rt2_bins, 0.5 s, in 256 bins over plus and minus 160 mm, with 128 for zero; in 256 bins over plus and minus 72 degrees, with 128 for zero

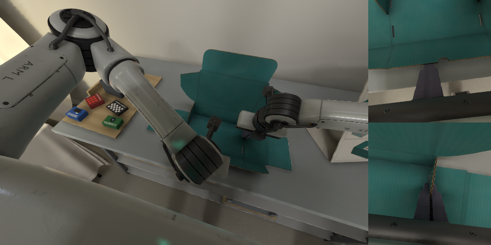R 502 -122 22, 37 0 -93, -3 -100 -1, 2. L 339 25 38, 40 -1 -91, -1 -100 1, 0. Base. Head 17 52. Camera 139 23 488, 59 18 -79, 29 -96 0

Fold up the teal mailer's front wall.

0 128 128 128 128 128 128 255 164 104 151 103 128 122 255 128 128 128 128 128
